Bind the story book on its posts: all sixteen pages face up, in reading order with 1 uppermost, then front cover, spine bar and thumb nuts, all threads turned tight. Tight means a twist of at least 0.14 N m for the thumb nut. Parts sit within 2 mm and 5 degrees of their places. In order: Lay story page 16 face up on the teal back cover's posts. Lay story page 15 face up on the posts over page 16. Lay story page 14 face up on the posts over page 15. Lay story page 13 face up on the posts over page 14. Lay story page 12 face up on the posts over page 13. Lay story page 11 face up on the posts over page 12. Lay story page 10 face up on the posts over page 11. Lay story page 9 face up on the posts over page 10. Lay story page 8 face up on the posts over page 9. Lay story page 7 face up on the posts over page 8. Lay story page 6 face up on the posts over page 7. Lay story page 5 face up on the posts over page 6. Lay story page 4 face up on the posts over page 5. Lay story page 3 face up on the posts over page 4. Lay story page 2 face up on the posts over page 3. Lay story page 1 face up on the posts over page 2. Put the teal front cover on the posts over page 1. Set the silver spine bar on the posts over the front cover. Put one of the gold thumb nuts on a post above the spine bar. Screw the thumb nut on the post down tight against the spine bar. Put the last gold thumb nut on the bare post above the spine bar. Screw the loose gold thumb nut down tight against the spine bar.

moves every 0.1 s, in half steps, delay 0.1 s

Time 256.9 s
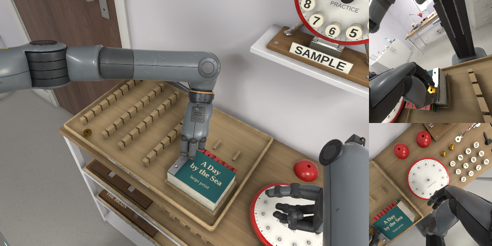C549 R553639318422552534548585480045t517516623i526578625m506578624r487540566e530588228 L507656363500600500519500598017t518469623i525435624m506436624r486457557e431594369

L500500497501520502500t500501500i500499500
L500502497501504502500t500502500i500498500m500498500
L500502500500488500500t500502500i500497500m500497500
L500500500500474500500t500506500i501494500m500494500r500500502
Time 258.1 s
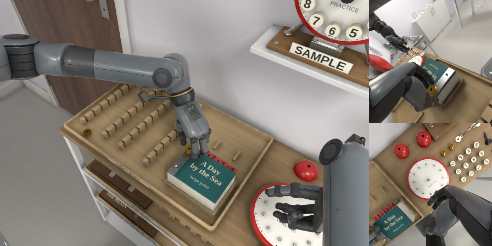C549 R553638318422552534548585480045t517516623i526578625m506578624r487540566e530588228 L506657363499600501426499567034t517478624i526428625m506429624r487460566e401602385

L500500497500402497500
L502498499500400497500
L500498497502398499500
L500498497502396499500
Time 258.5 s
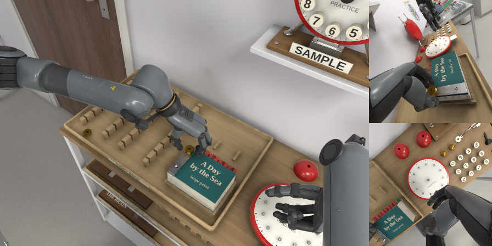C549 R553638318422552534548585480045t517516623i526578625m506578624r487540566e530588228 L506657363499600499400499509034t517478624i526428625m506429624r487460567e394610383

L502498499502394499500
L503500500503394500500t500498500i500501500m500501500
L502500499503404500500t500494500i500504500m500505500
L502498499503418500500
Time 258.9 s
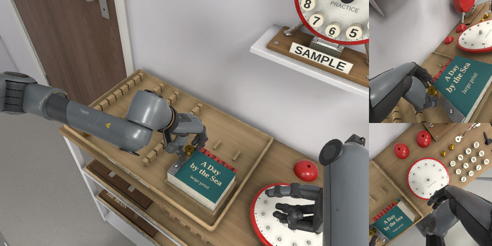C549 R553639318422552534548585480045t517516623i526578625m506578624r487540566e530588228 L507657363500600499423499436033t517478624i526428625m506429624r487460567e401621373

L500498500503438500500t500495500i500505500m500505500
L500498500503458500500t500496500i500505500m500505500
L498500501501478502500t500497500
L498500501501492502500t500496499i500501500m500502499
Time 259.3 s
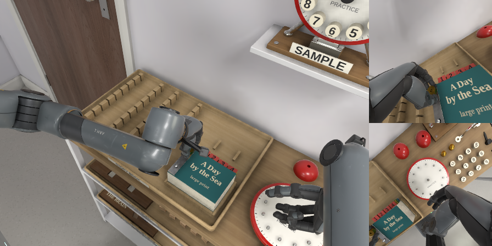C549 R554639318422552534548585480045t517516623i526578625m506578624r487540566e530588228 L507656363501600499462500407021t517472624i525434625m506434625r487460567e410625364

L499500498t501492497i500502499m500503498r500500497
Lt501490497i500503499m500504498
Lt501490497i500505498m500506498r500500497
L500500500500508500500t500491498i500505499r500500497
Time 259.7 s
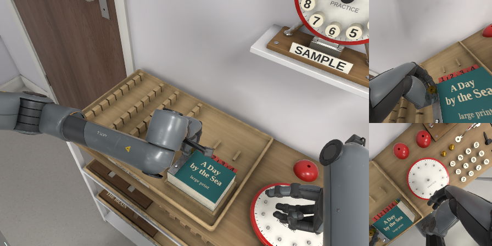C549 R554639318422552534548585480045t517516623i526578625m506578624r487540566e530588228 L507657362500600500465500406018t517470623i525435624m506435624r487460564e411625363

L498500501500520500500r500500497
L498500501500540500500r500500497e471490531
L500500503500556500500r500500497
L500500503500574500500t501489497i500505499m500506498
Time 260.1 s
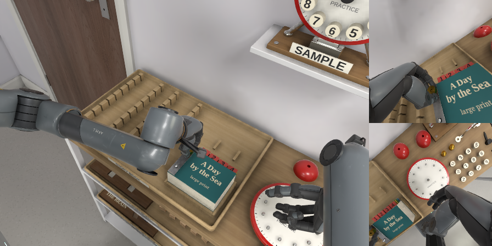C549 R554638318422552534548585480045t517516623i526578625m506578624r487540566e530587228 L507657363500600500446500416018t517470623i525436624m506436624r487460561e406623369

L500502503498592501500t501486496i500506498m500506498r500499497
L500502503498600501500t501485496m500507498e446462556
L500502503497602500500
L500502503497602500500r500499499
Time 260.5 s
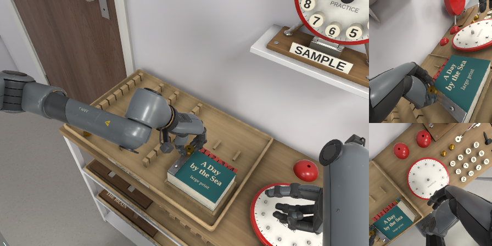C549 R553639318422552534548585480045t517516623i526578625m506578624r487540566e530588228 L507657363499600501408499460017t517470623i525436624m506436624r487459558e397618377

L500502503499602498500
L501502502499602498500
L501502502498598501500
L501502502498598501500
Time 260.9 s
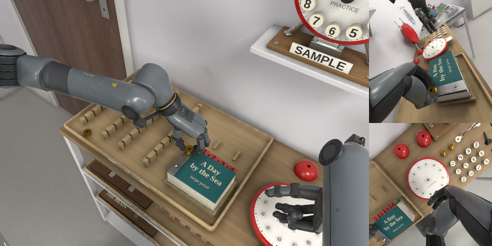C549 R553638318422552534548585480045t517516623i526578625m506578624r487540566e530588228 L506657363500600501406500535017t517470623i525436624m506436624r487458557e396606385

L501502502498600501500t500487496r500499500
L503502500498602501500
L503502500498604501500
L502500499498596501500
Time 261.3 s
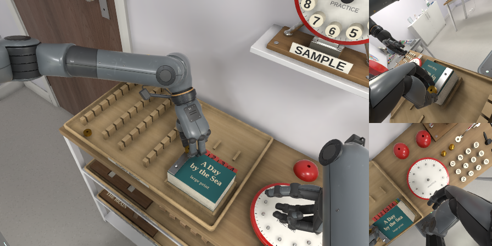C549 R553638318422552534548585480045t517516623i526578625m506578624r487540566e530588228 L506657363500600501455499589017t517469623i525436624m506436624r486457557e411600382

L503500498498580501500
L500500497500560503500t500494499i500503500m500503499
L500500497501542502500t499500500i500499500m500499500
L500500497501524502500t500501500
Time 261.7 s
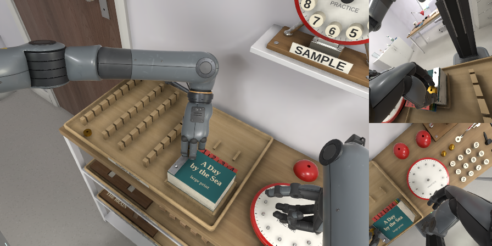C549 R553639318422552534548585480045t517516623i526578625m506578624r487540566e530588228 L507657363500600500514500599017t517470623i525436624m506436624r486457557e429595370

L500500497500510500500t500501500i500498500m500498500
L502500499500496500500t500502500i500498500m500498500
L500502500500484500500t500502500i500496500m500496500
L497502500500468500500t499506500i501494500m500494500r500502504
